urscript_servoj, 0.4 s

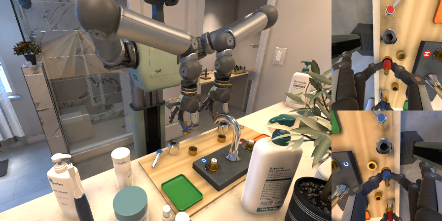R joints 116 24 -109 126 -69 17 11, 385 -74 112, -5 1 -100, -100 0 5, 13, tips 0 -16 144, 23 80 145, 0 14 146, -23 79 145. L joints 118 26 -111 127 -68 18 9, 386 94 113, -6 1 -100, 100 -1 -6, 12, tips 0 17 144, 23 -85 143, 0 -13 146, -23 -87 142. Torso joints 756. Base. Camera 863 -468 467, -77 48 -41, 53 85 -1
servoj([2.0221, 0.4197, -1.8992, 2.1985, -1.2009, 0.3007, 0.1934]) # right
rq_move(229) # right
set_thumb([0.000, -0.016, 0.144]) # right
set_index([0.023, 0.080, 0.145]) # right
set_middle([0.000, 0.014, 0.146]) # right
set_ring([-0.023, 0.079, 0.145]) # right
servoj([2.0611, 0.4544, -1.9449, 2.2155, -1.1890, 0.3212, 0.1486]) # left
rq_move(230) # left
set_thumb([0.000, 0.017, 0.144]) # left
set_index([0.023, -0.085, 0.143]) # left
set_middle([0.000, -0.013, 0.146]) # left
set_ring([-0.023, -0.087, 0.142]) # left
set_torso([0.756])
set_base([0.000, 0.000, 0.0000])

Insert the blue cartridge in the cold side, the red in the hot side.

servoj([2.0209, 0.3618, -1.9705, 1.8416, -1.2333, 0.3955, -0.1138]) # right
rq_move(255) # right
set_thumb([0.000, -0.002, 0.138]) # right
set_index([0.023, 0.078, 0.145]) # right
set_middle([0.000, -0.007, 0.136]) # right
set_ring([-0.023, 0.078, 0.145]) # right
servoj([2.0614, 0.3785, -2.0275, 1.8568, -1.2089, 0.4213, -0.1431]) # left
rq_move(255) # left
set_thumb([0.000, 0.004, 0.139]) # left
set_index([0.023, -0.080, 0.144]) # left
set_middle([0.000, 0.007, 0.137]) # left
set_ring([-0.023, -0.089, 0.140]) # left
set_base([0.000, 0.000, 0.0004])
